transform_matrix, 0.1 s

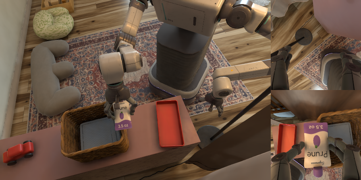R 800 21 865, 26 19 -95, 64 -77 2, 61, tips 0 -38 145, 12 38 146, -12 41 146. L 432 334 562, 0 0 -100, 0 -100 0, 126, tips 0 75 145, 12 -74 147, -12 -74 147. Camera 971 255 1505, -39 -33 -86, -53 85 -8
right matrix: 0.725 0.639 0.257 0.800 0.610 -0.769 0.190 0.021 0.319 0.019 -0.948 0.865; gripper: 0.061; thumb: 0.000 -0.038 0.145; index: 0.012 0.038 0.146; middle: -0.012 0.041 0.146
left matrix: 1.000 -0.003 -0.002 0.432 -0.003 -1.000 -0.003 0.334 -0.002 0.003 -1.000 0.562; gripper: 0.126; thumb: 0.000 0.075 0.145; index: 0.012 -0.074 0.147; middle: -0.012 -0.074 0.147

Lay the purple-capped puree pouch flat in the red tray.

right matrix: 0.747 0.619 0.243 0.762 0.593 -0.786 0.177 0.061 0.300 0.012 -0.954 0.865; gripper: 0.045; thumb: 0.000 -0.032 0.145; index: 0.012 0.035 0.146; middle: -0.012 0.034 0.145
left matrix: 1.000 -0.003 -0.001 0.432 -0.003 -1.000 -0.002 0.334 -0.001 0.002 -1.000 0.563
